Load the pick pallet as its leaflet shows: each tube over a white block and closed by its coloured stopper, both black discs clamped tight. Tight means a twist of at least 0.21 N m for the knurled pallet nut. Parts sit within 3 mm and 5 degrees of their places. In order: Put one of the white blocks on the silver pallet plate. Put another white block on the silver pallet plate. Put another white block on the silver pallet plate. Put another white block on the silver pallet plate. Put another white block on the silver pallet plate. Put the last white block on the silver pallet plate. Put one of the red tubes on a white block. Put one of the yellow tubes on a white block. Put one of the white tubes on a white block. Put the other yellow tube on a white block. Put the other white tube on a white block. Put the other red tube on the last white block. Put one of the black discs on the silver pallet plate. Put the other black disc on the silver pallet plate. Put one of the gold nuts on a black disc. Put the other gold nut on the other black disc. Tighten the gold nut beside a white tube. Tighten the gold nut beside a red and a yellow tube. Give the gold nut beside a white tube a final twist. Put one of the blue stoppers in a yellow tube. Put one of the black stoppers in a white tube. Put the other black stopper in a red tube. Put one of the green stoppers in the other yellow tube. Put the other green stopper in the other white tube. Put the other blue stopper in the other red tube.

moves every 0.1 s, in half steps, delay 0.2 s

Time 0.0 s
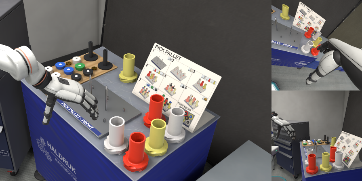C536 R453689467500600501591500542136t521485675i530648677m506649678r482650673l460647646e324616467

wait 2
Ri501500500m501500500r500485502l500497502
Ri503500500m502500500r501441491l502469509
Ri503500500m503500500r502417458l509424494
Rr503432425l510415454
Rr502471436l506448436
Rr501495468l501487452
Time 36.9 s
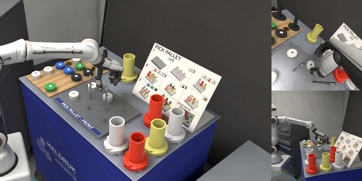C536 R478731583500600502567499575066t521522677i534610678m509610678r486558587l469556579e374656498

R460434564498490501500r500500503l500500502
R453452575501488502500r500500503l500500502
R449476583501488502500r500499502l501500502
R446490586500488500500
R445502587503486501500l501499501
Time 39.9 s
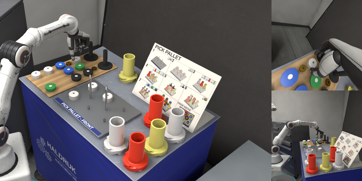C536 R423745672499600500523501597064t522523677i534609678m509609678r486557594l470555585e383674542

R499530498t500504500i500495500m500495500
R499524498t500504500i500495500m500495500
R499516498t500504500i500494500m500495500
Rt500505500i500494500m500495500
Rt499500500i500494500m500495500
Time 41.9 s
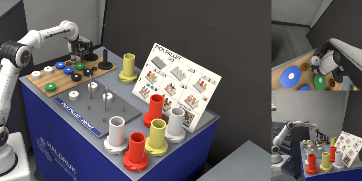C536 R424753672499600500523500597042t522534676i535597678m509597677r486558581l469559573e383675542

R499470496t504533490i497482495r499502499
R500446494
R501426487500502500500
R507412472500504500500
R512408453500506500500
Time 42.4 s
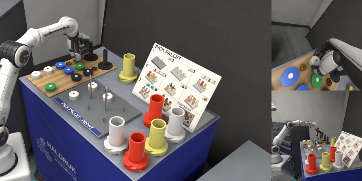C536 R424745671499600500523500597042t523534676i534597678m508597678r485561579l469559572e383674541

R517420432500508500500
R524438414500510500500
R527454405498510501500
R528464398498510501500
R528470398498510501500
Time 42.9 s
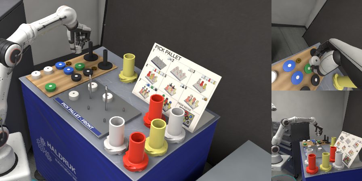C536 R429723652499600502531498595042t523534676i534597678m508597678r485561579l469559572e379663524

R530470395497512499500
R530472395496512500500t502533490
R530472395496512501500
R530472395496512501500
R528472396496512500500
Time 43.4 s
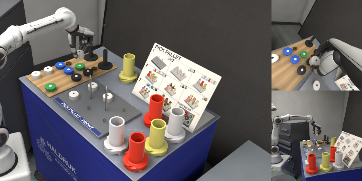C536 R437716627500600502540498591042t523534676i534597678m508597678r485561579l469559572e373657507

R530472395496512500500
R530472397496514501500
R531472395498514501500
R530472395498512501500
R530480395496512500500
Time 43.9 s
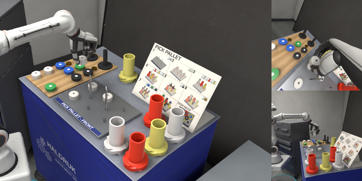C536 R445709599499600502551498586042t523534676i534597678m508597678r485561579l469559572e363655492

R531490395496512500500
R530510397496512501500
R529534404496510501500
R525562418496510500500t501533490
R518584438496510500500
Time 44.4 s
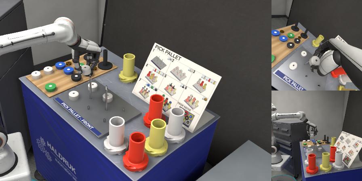C536 R453707571499600503561498579042t523534676i534597678m508597678r485561579l469559572e352656484

R511598462498510501500
R507604478497508499500
R503594490497506499500
R500582496
R499562498499502498500
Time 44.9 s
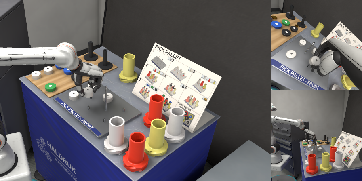C536 R457733559499600502568499574042t522534676i534597678m508597678r485561579l469559572e347657483

R499544498
R500524500
R499510498
R499502498
hold
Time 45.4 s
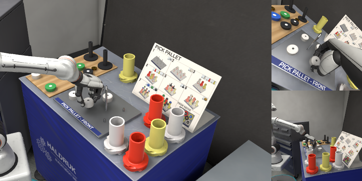C536 R457744559500600501568499573042t522534676i534597678m508597678r485561579l469559572e349657484

hold
hold
hold
R500498500
hold
R500500500
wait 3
R501502497
R501504497
R499506498
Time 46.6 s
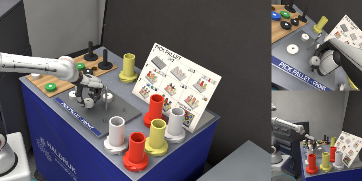C536 R457744559500600501568499573042t522534676i534597678m508597678r485561579l469559572e349657484

R499508498
R500510500
R502510499
R499508498
R499508498
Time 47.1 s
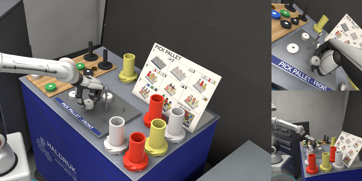C536 R457747559500600501568499573042t522534676i534597678m508597678r485561579l469559572e350656484

R500510500
R500510500
R499508498
R499508498
R501510497
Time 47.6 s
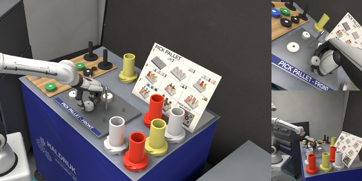C536 R457749559500600501568499573042t522534676i534597678m508597678r485561579l469559572e350656485

R500508500
R500504500
hold
hold
Rt501517496i499491498m500492497
R499502498t500499500i500499500m500499500
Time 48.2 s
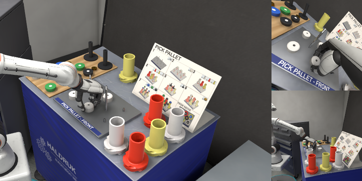C536 R457751559500600501568499573042t522533676i534597678m508597678r485561579l469559572e351656485

R499500498i500501500m500501500
R499496498t500499500i500502500m500502500
R499482498t500499500i500502500m500502500
R500464500t500498500i500503500m500503500
R502438499t500493500i500508500m500508500r500498505l501498505
R502418499t500491500i499511500m500511500l500498505
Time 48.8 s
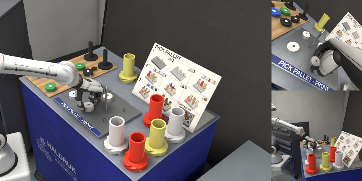C536 R457747559500600501568499573049t522530677i534600678m508600678r485561579l469559572e349656484

R499404498t500494500r500497509l501498508
R496396501501496502500r500499506l501499506
R490396512499492503500r500501505l500500504
R481400524498488501500r500500503l500500502
R463420544498484501500r500500503l500500502
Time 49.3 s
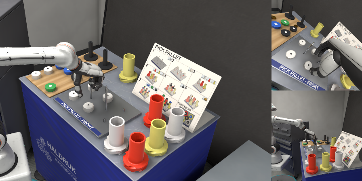C536 R457725559500600502567499574067t522522677i533611678m509611678r486558589l469556581e346657483

R447442560501482502500
R439474572501480502500r500499502l501499501
R433500578501478502500l501499501
R429518579501478502500
R431528579501478502500
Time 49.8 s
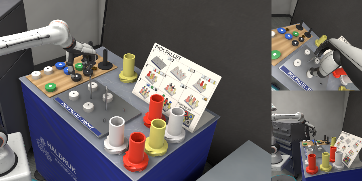C536 R444709574500600500554500584068t522522677i533611678m508611678r486558593l469556584e348657481

R432532576503478501500
R431532579503476503500
R432528576503476503500
R433530578503476501500
R432530576503478501500
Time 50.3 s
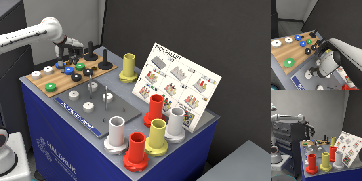C536 R425717596500600499535501594068t522522677i533611678m508611678r486557594l470555584e354656481

R432532576503478503500
R432532576503478503500
R432530576503478503500
R432530576504480500500
R431532574503480501500
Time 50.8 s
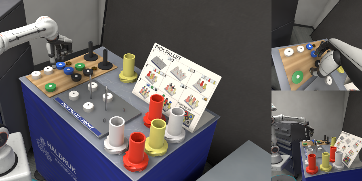C536 R405726619499600499513501599068t522522677i533611678m508611678r486557594l470555584e363655492

R435532571503482503500
R441536566503486503500
R459544545504488500500
R477552524504490500500
R490546508
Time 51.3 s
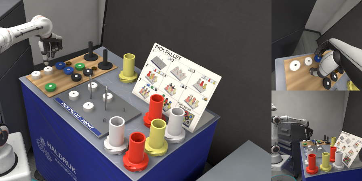C536 R390734637499600498498502600068t522522677i533611678m508611678r486557594l470555584e367656505

R498534501
R501516497
hold
hold
hold
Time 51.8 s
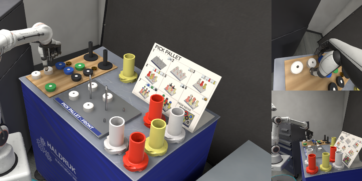C536 R388744639499600500495500600068t522522677i533611678m508611678r486557594l470555584e368657508

R497510497t500505500i500495500m500495500
R497522497
R497532499t499505500i500495500m500495500
R499532498t499504500i500494500m500495500
R499526498t500504500i500494500m500495500
R501518497t500504500i500494500m501495500
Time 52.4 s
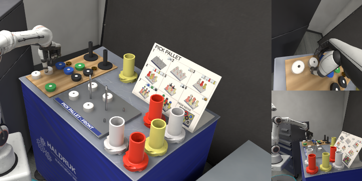C536 R388748639499600500495500600058t522527677i533606678m508606678r486557594l470555584e368657509

R501508497t500504500i500494500m501495500
Rt500504500i500494500m500495500
Rt500501500i500499500m499500500
Rt501513497i499494498m499495498r500500498l500500499
Rt502526494i499488497m500490496r500500496l501500496
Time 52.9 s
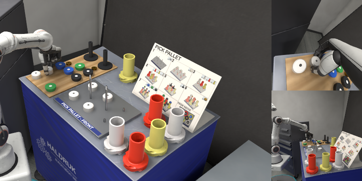C536 R388752639499600500495500600046t521531677i534597679m509599678r486557594l470555584e368658510

Rt503534490i498483495m500485494r500500496l501501496
Rt503532491m500485495r500500496l501501496
Rt503533491i498482495m499484495r500500496l501501496
R499496498r500501496
R499482498r500501496l500501497
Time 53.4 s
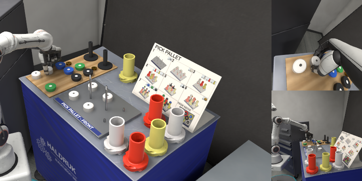C536 R388753639499600500495500600043t522534676i534597678m509598677r486557588l470556579e368658510

R501462497r500501496l500501497
R505436496500502500500
R509416495500504500500r500501497l500501497
R519404487500506500500
R530404476498508501500t502533491r499502498l500501498
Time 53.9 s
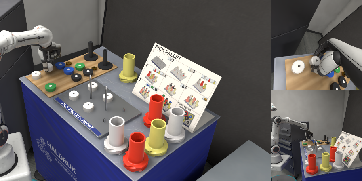C536 R388745638499600500496500600042t522534676i534597678m508598677r486558583l470558575e367657508

R545410466498510501500
R558422460500512500500
R570436448500514500500r500502499
R579452443498514501500
R584468439498514501500
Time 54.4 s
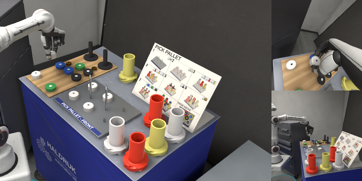C536 R398721632499600501504499600042t522534676i534597678m508598677r486560580l469559572e366656500

R586480438497514499500
R587486436497516499500
R589490435497516499500
R589492435497516499500
R587492436497516499500
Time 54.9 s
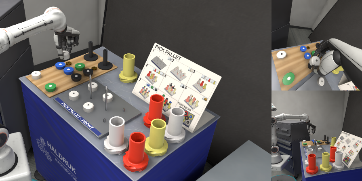C536 R423712614498600501520499598042t522534676i534597678m508598677r486561580l469559572e364655494

R590490437497516499500
R588490438497516499500
R589492435497518499500
R585492437497518499500
R589490435499516496500
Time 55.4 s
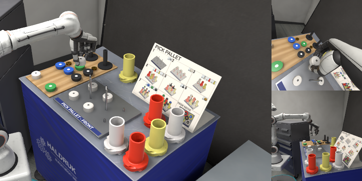C536 R445710599498600501533499594042t522534676i534597678m508598677r486561580l469559572e365655494

R588490438499516496500
R587492436497516499500
R585492437497516499500
R588498438499516498500
R584508439499516498500
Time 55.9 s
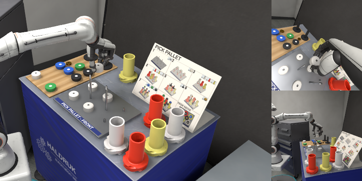C536 R469707582498600501547500588042t522534676i534597678m508598677r486561580l469559572e371656496

R582526440497514499500
R577544444497514499500
R564564453499514498500
R550580462499512498500
R533592475499512498500
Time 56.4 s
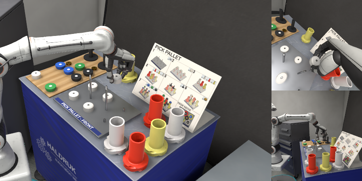C536 R494714564498600501560500580042t522534676i534597678m508598677r486561580l469559572e383658498

R518594485499510498500
R507582491499508496500
R500568496500506496500
R496550500t501533490i497482495m501485495
R496532500499502498500
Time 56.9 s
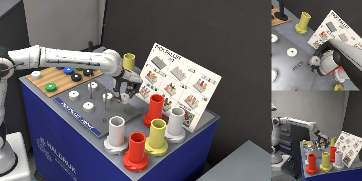C536 R501736559498600501567501574042t522534676i534597678m508598677r486561580l469559572e386659499

R498516501
R498504501
hold
hold
hold
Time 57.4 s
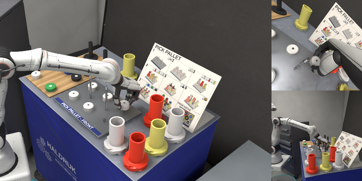C536 R501745559499600501569500573042t521534676i534597678m510598678r486561580l469559572e387659499

hold
R497500499
R497504497
R499506496
R499508498
R497508499
R497508499
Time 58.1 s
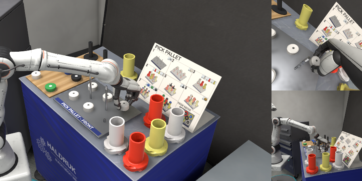C536 R501746559499600501569500573042t521534676i534597678m510598678r486561580l469559572e386659499

R499506498t503533491
R499508498
R499508498
R497508499
R497508499
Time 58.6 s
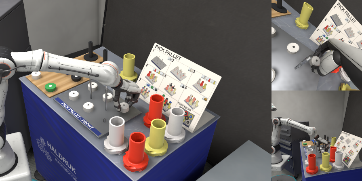C536 R501748559499600500569500573043t521534676i534597678m510598678r486561580l469559572e387659499

R497506499
R499506498
R499506498
R499504498
hold
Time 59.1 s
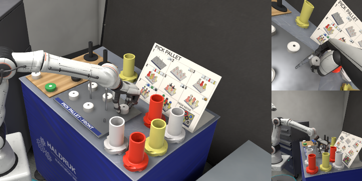C536 R501751559499600501569500573043t521534676i534597678m510598678r486561580l469559572e388659499

Rt504533490
hold
Rt503525494i498486497m499488497
Rt500509499i499495499m500496499
R497500499t499500500i500501500m500501500
Rt499499500i500501500
